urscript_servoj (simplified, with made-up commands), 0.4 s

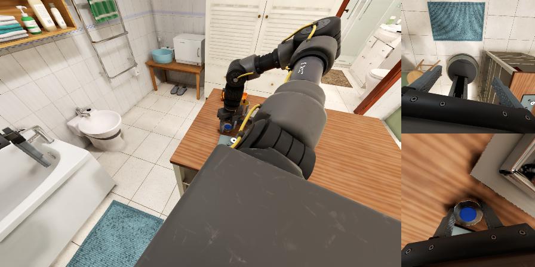R joints 21 107 -50 115 -59 3 143, 260 -614 14, 0 0 -100, -61 -80 0, 55. L joints 151 -6 -135 100 -26 51 -158, 457 9 285, 0 0 -100, 0 -100 0, 110. Torso joints 706. Base. Head -59 46. Camera 92 -70 543, 36 -60 -72, -86 -52 0
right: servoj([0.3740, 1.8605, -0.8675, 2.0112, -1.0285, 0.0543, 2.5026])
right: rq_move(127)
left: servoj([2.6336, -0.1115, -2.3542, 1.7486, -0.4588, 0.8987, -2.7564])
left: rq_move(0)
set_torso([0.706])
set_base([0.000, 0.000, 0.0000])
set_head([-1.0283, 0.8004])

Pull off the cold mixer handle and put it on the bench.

right: servoj([0.3737, 1.8598, -0.8676, 2.0117, -1.0277, 0.0533, 2.5030])
right: rq_move(74)
set_base([0.000, 0.000, -0.0001])
